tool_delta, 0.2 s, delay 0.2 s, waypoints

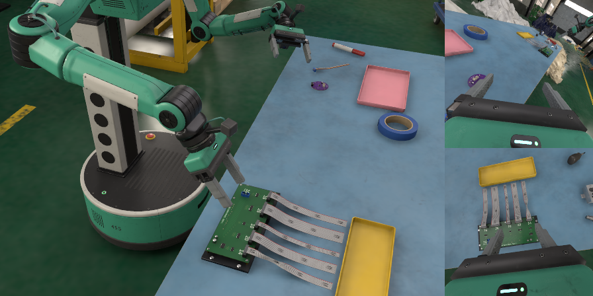R 20 680 725, 50 84 -21, -36 -2 -93, 70. L 236 740 1443, 10 32 -94, -95 -25 -18, 110. Camera 841, 0 62 79, 100 0 0

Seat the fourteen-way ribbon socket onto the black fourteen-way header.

R501495485501500500500 L500500500500500500500
